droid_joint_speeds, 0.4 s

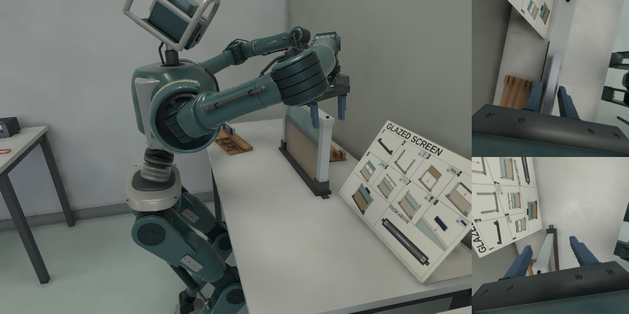R joints 121 43 -103 105 -72 87 142, 453 -169 311, 14 4 -99, -98 -13 -15, 74. L joints 105 39 -87 88 -66 87 -38, 495 121 316, 0 -34 -94, -100 0 0, 30. Torso joints 349. Base. Camera 49 -962 608, 14 89 -43, 98 -18 -5

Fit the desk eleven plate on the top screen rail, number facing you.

[0.10, 0.31, 0.04, 0.48, -0.14, -0.12, 0.21, 0.27, 0.28, 0.21, 0.09, 0.27, 0.23, 0.20, 0.19, 0.32, -0.001, 0.000, 0.000, 0.000]
